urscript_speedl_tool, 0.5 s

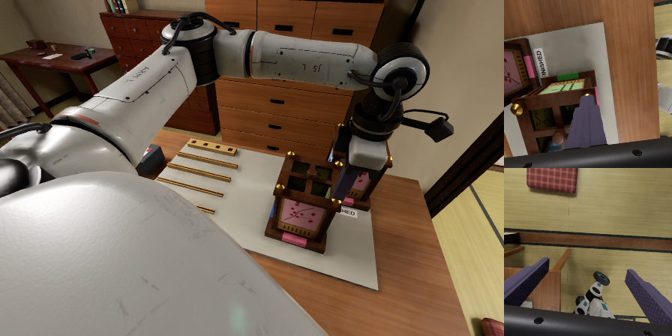R 632 122 -268, 0 100 0, -38 0 -92, 128. L 194 364 288, 0 100 0, -32 0 -95, 0. Base. Head 46 45. Camera 623, 0 70 71, 100 0 0

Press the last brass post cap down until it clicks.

speedl(in_tool([0.000, 0.000, 0.000, 0.00, 0.00, 0.00]), a=5) # right
rq_move(0) # right
speedl(in_tool([-0.001, 0.001, 0.038, 0.00, 0.00, 0.00]), a=5) # left
rq_move(255) # left
set_base([0.000, 0.000, 0.000])
set_head([0.00, 0.00])
